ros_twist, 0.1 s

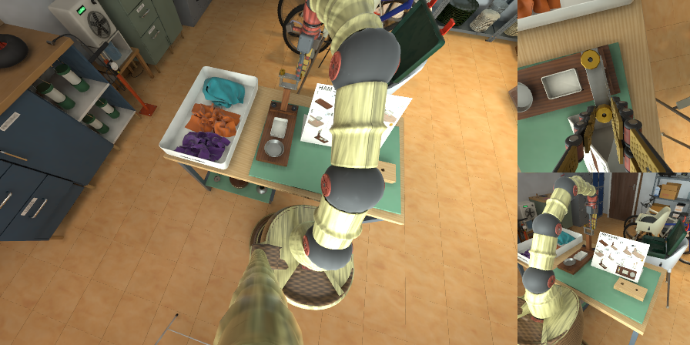R 759 78 1094, 0 0 -100, 93 -36 0, 23. Base. Camera 36 199 1672, 35 3 -93, 9 -100 0

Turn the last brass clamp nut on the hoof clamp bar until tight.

twist: {linear: {x: 0.001, y: 0.000, z: 0.003}, angular: {x: 0.00, y: 0.00, z: 0.00}}
gripper: {position: 0.000}
cmd_vel: {linear: {x: 0.000, y: 0.000}, angular: {z: 0.00}}
